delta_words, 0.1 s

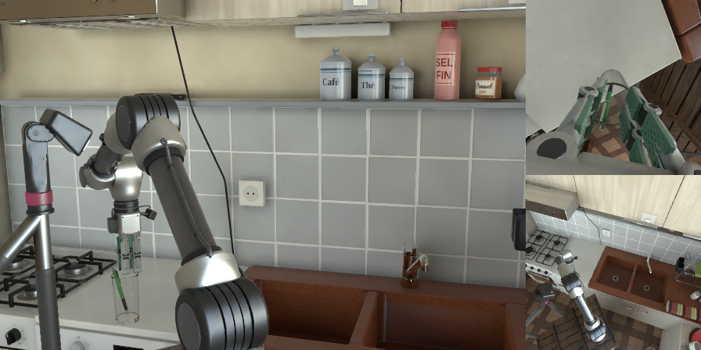R -360 523 1534, 0 100 -2, 42 -2 -91, 30. Camera 1483, 0 18 98, 100 2 0

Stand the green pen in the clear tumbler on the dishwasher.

R tipaway 0 close 1
